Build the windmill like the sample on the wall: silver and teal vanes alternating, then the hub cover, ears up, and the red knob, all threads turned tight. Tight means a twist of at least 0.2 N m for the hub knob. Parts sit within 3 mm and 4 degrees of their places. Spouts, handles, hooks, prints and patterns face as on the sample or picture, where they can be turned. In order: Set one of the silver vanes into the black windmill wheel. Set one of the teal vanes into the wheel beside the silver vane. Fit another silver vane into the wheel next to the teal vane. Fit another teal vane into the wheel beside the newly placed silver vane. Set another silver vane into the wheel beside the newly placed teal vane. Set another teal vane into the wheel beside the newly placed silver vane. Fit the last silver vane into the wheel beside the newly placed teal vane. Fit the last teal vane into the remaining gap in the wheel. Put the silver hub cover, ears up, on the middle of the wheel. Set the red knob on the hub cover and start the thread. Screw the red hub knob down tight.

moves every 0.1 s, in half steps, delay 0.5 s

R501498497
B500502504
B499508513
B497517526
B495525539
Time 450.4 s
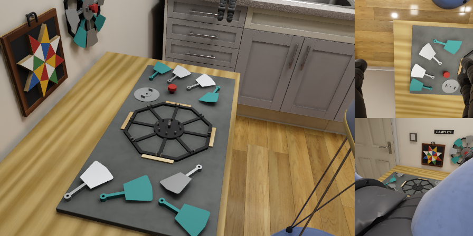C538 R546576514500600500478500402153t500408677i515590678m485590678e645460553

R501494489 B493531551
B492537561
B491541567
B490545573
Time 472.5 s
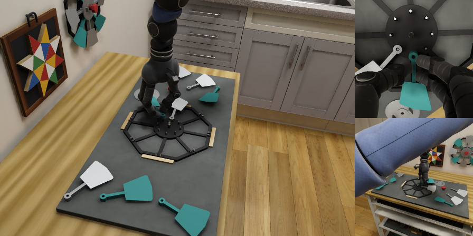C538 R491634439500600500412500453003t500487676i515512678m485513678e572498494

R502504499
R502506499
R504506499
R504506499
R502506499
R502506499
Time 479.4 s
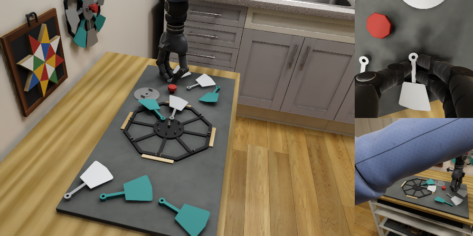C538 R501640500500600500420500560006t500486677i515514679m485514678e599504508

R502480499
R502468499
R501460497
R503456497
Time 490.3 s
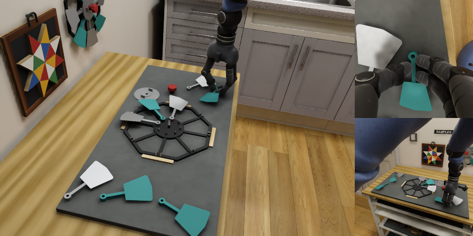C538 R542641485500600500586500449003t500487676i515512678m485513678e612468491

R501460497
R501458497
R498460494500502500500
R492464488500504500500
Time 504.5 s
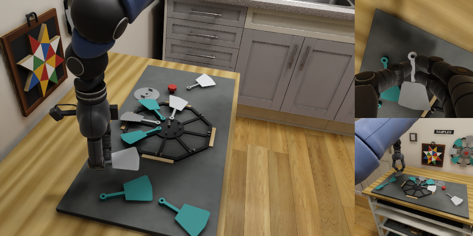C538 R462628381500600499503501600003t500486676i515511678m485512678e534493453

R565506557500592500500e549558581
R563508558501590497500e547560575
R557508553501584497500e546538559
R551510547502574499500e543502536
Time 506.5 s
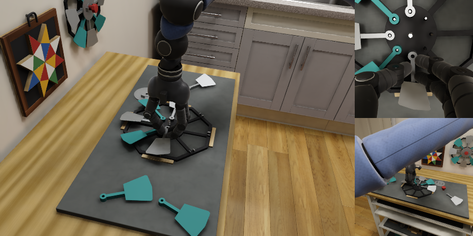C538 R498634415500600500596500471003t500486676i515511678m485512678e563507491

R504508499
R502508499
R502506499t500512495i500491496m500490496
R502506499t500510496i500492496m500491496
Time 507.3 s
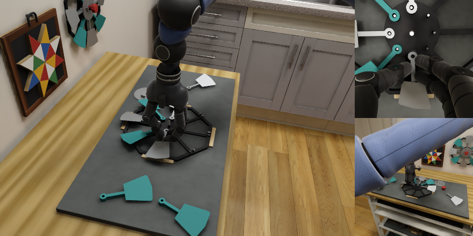C538 R497637414500600500596500471003t500486676i515511678m485512678e561508490

Rt500512495i500491496m500490496
Rt500514495i500490496m500489496
Rt500511496i500492497m500492497
Rt500504499i500497499m500497499
Rt500499500i500501500m500501500
Rt500498500i500502500m500502500
Rt500497500i500503500m500503500
Rt500496500i500504500m500504500
R504498499t500495499i500507500m500507500
R504498499t500497499i500507500m500507500
Rt500499500i500507501
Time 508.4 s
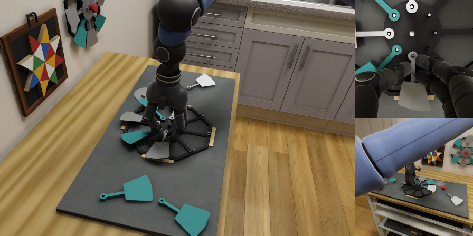C538 R497638414500600500596500471006t500484677i515512678m485513678e560508490

Rm500504501
Ri500504501m500501501
R502494499m500499500
R502486499
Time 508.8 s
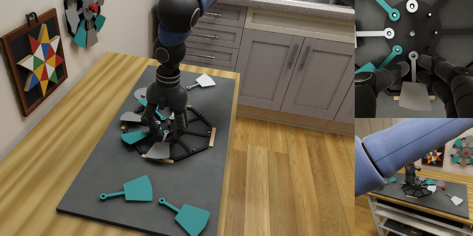C538 R497638414500600500596500471015t500479676i515517677m485518678e560508490

R502474499i500500501m500498500
R504464499i500498500
R503460497500498500500
R502462493500496500500
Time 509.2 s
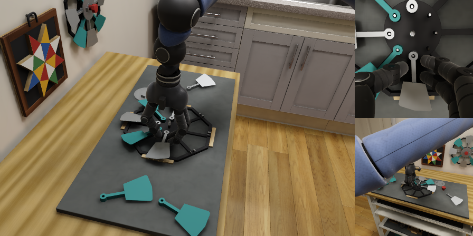C538 R497638414500600500596500471020t500479677i515521678m485522678e560508490

R502470480500490500500i500499500
R505478465500480500500
R508486441502466499500
R510494419500454500500
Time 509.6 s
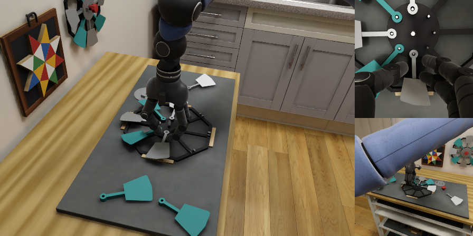C538 R497633414500600500596500472019t500479677i515522679m485520678e563506491

R511498404500444500500
R512498400499440498500e446466429
R512496395497438499500
R513498397497438499500
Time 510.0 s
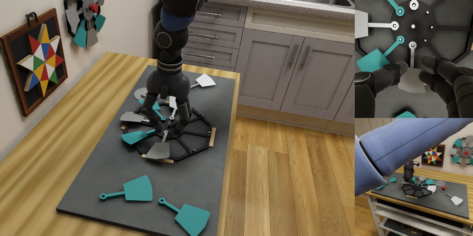C538 R497627409500600500598500483019t500479677i515520678m485520678e559499485

R513502397498438501500
R512504400498442501500
R511506410496448499500
R510506425496456499500
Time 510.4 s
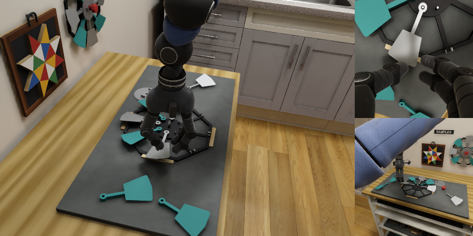C538 R499627389500600501597500524019t500479677i515520678m485520678e547489467

R506508452498470501500
R503506472498484501500
R505504488
R503500497498498501500
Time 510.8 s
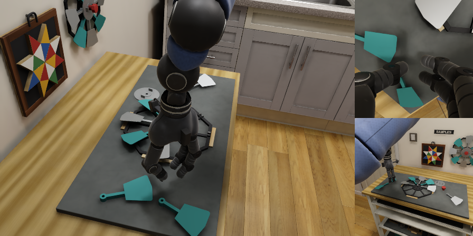C538 R502629367500600501577499564019t500479677i515520678m485520678e537482447

hold
hold
R500500500
R500504500e494516508
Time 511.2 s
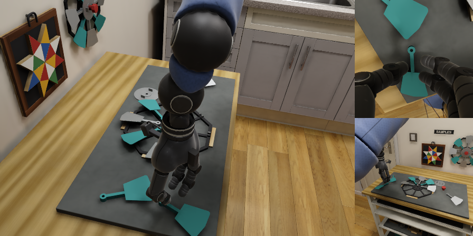C538 R502631358500600500563500578019t500479677i515520678m485520678e534481440

R499512503
R499518503
R499522503
R500524500
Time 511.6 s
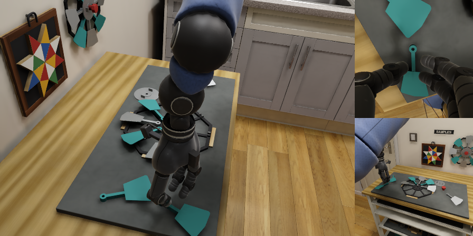C538 R502631358500600500563500578019t500479677i515520678m485520678e534481440

R502522499
R504520499
R504514499
R502506499
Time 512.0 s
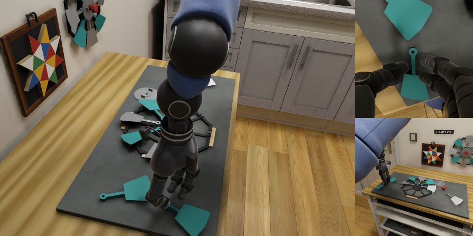C538 R501634358500600500563500578019t500479677i515520678m485520678e532485440

Rt500499500i500499500
hold
hold
R502502499i500499500
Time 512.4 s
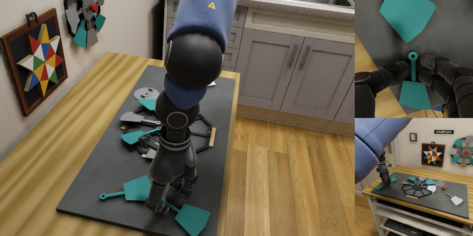C538 R501640358500600500563500578018t500479677i515521678m485520678e530487439

R502500499
R502498499
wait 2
Rt500504501i500494500m500495500
Rt500504500
Rt500505500i500494500m500494500
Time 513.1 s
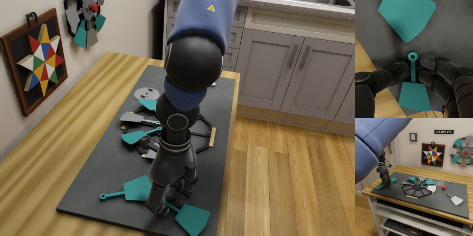C538 R501640358500600500563500578019t500479676i515520678m485519678e530487439

Rt500506500i500494500m500494500
Ri500494500m500494500
Rt500507499i500494499m500494499
Rt500505498i500498499m500497499
Rt500511495i500495497m500495497
Rt500516493i500491496m500491496
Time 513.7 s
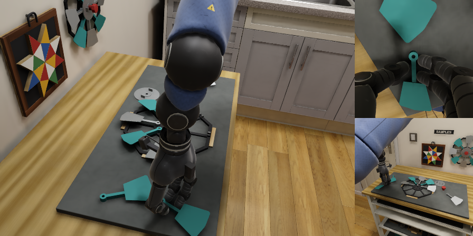C538 R501639358500600499563501578011t500481677i515514678m485514678e530487440

Rt500516493i500489495m500489495
R504496501
R504492501
R502480499
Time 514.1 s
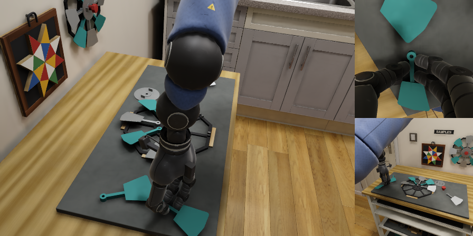C538 R501639358500600499563501578006t500483678i515511678m485511679e530487440

R501466497
R502458499
R503458501500502500500
R503462510500504500500
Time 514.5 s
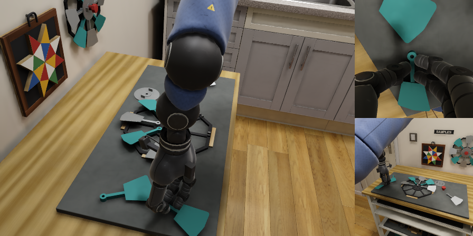C538 R501639358500600499563501578004t500485677i515510678m485511678e530487440

R504470526502506499500
R508480550502510499500e524510555
R509490573500514500500
R513496592500516500500
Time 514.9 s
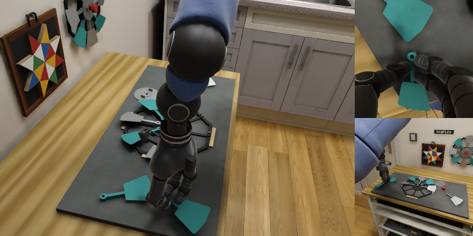C538 R501633359500600500563500578004t500485677i515510678m485511678e534482442

R514496601500520500500
R515496605502522499500
R515498605502520499500
R514502607502520499500
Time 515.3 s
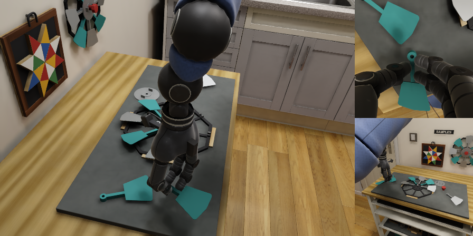C538 R502628366500600500568500574004t500485677i515510678m485511678e540483453

R512506608503522501500e564562593
R512512597504520501500e555564579
R513516586504516499500e549560566
R508516565504512499500
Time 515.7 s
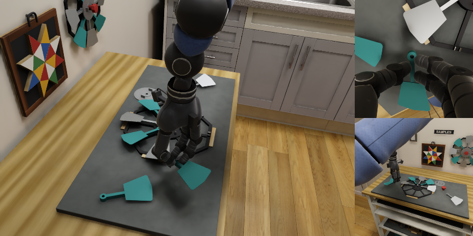C538 R505628388500600499578501563004t500485677i515510678m485511678e553490474

R506514538503508501500
R503512516503504501500
R502506508
R503500501
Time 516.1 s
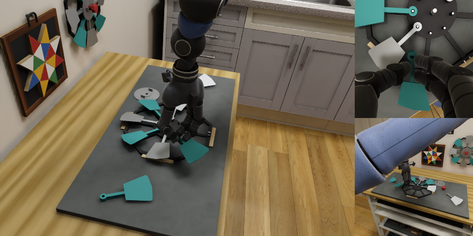C538 R507630410500600499586501551003t500485677i515510678m485511678e567504493

hold
hold
hold
R501496497
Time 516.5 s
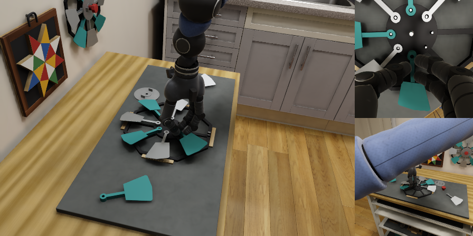C538 R508634417500600499588500547003t500485677i515510678m485511678e570508497

hold
R503498495500498500500
R503502495
R503504497
R503506497
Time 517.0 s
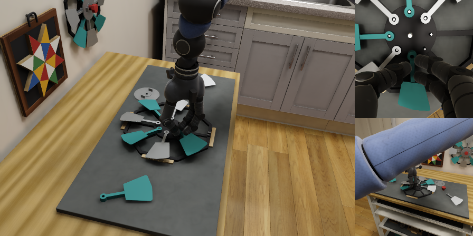C538 R508634417500600500588500547003t500485677i515510678m485511678e570508497

R504508499
R502508499
R502506499
R501504497
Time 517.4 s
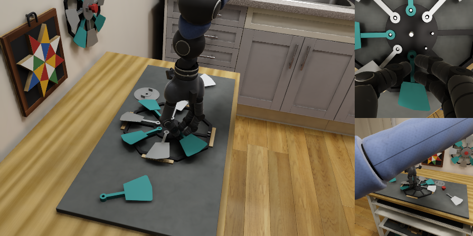C538 R508635417500600500588500548003t500485677i515510678m485511678e569508496

R502502499
R502500499
hold
hold
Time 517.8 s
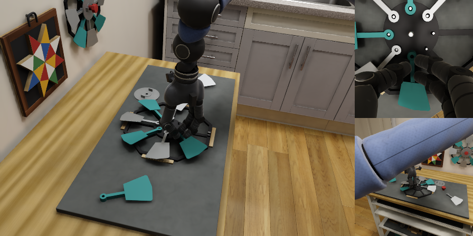C538 R508637417500600499588500548003t500485677i515510678m485511678e568509496

Rt500508497i500495498m500494497
Rt500499500i500499500m500499500
Rt500498500i500501500m500501500
Rt500497500i500503500m500503500
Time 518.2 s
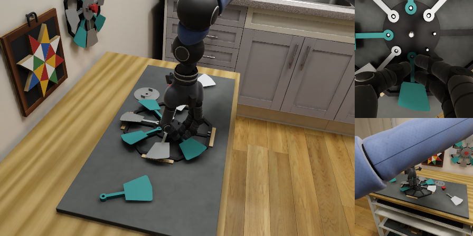C538 R508638417500600499588500548006t500483677i515511678m485512678e568509496

Rt500497500i500504500m500504500
Rt500495500i500508500m500508500
Rt500497500i500508500m500506500
Rt500499500i500508501
Ri500506501
Ri500503501
R504496499
R504492499
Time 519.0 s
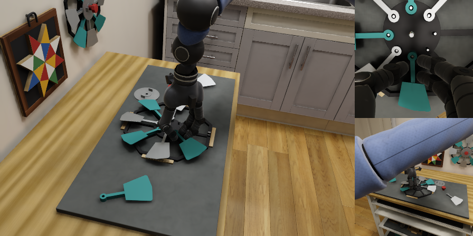C538 R508638417500600499588500548017t500478677i515517678m485518678e568509496

R502482499
R501470497i500499500
R501462497i500498500
R502460499500498500500
R504464505500494500500e518482503
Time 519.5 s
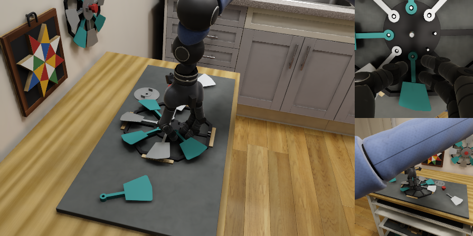C538 R508638417500600500588500548020t500478677i515522678m485520678e568509496

R505472515500490500500e519466494
R507480534502478499500e531470505
R511488553500464500500e545494521
R515496573500452500500e557480521
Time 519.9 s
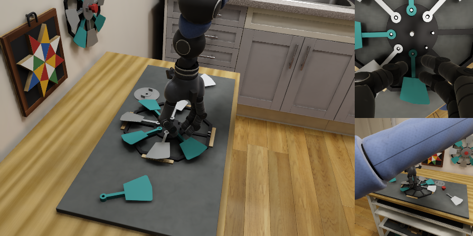C538 R508632417500600499588500548019t500478677i515521678m485520678e571506496

R517496591500442500500e565446506
R520494601502436499500e569442505
R521494605502432499500e565456506
R520496607500430500500e562460503
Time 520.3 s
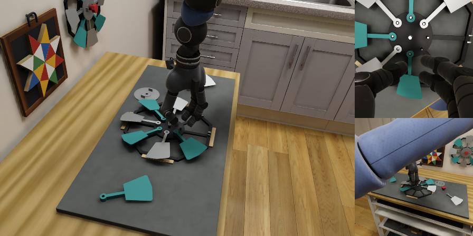C538 R509627422500600500581500559019t500478677i515520678m485520678e578501498

R519496605500432500500
R520496607502430499500
R522500606502430499500
R519502603502432499500
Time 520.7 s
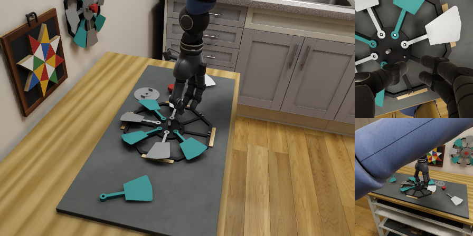C538 R512627442500600499548500588019t500478677i515520678m485520678e593490499

R519504597502436499500
R514502577501448502500e508476487
R510500543501470502500e494476481
R507498521502484499500e479474473
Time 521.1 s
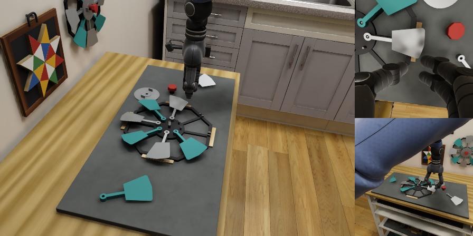C538 R516628465501600499498501600019t500478677i515520678m485520678e604480498

R504500513502490499500e469466464
R503500516501490502500e454448441
R506500517501490502500e437438422
R504496513500490500500e428442414
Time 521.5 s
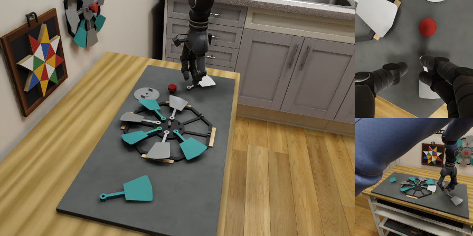C538 R519629484500600499457501590019t500478677i515520678m485520678e607474494

R503498510500490500500e434460427
R505500509501492502500e449480447
R504502507e471496476
Re487506498
